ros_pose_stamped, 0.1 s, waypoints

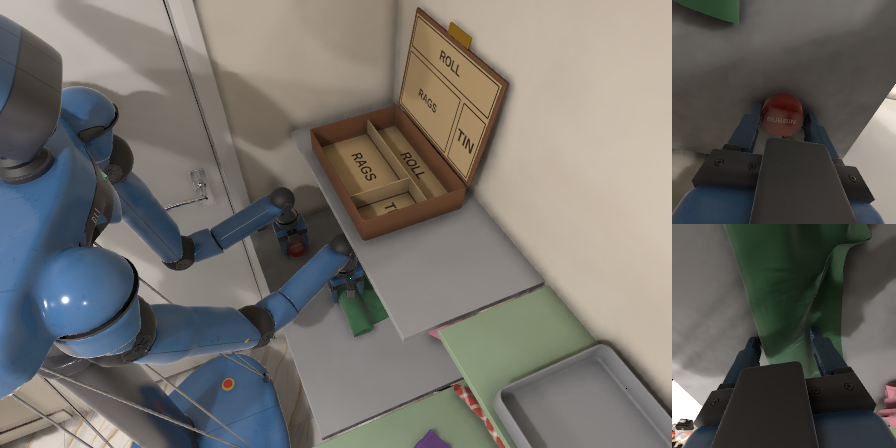R 544 40 16, 2 0 -100, 100 0 2, 72. L 454 270 20, 5 0 -100, -100 0 -5, 61. Base. Camera 303 -669 1196, 20 63 -75, 93 -36 -5
right_pose: {position: {x: 0.5435, y: 0.0402, z: 0.0163}, orientation: {x: 0.708, y: 0.706, z: 0.007, w: 0.005}}
right_gripper: {position: 0.0722}
left_pose: {position: {x: 0.4535, y: 0.2696, z: 0.0198}, orientation: {x: -0.706, y: 0.708, z: -0.017, w: 0.020}}
left_gripper: {position: 0.0614}
base: {forward: 0.0000, left: 0.0000, turn_left: 0.000}

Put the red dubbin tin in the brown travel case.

right_pose: {position: {x: 0.5429, y: 0.0401, z: 0.0167}, orientation: {x: 0.708, y: 0.706, z: 0.008, w: 0.006}}
right_gripper: {position: 0.0702}
left_pose: {position: {x: 0.4539, y: 0.2695, z: 0.0202}, orientation: {x: -0.708, y: 0.705, z: -0.020, w: 0.017}}
left_gripper: {position: 0.0574}
base: {forward: 0.0001, left: 0.0003, turn_left: 0.000}
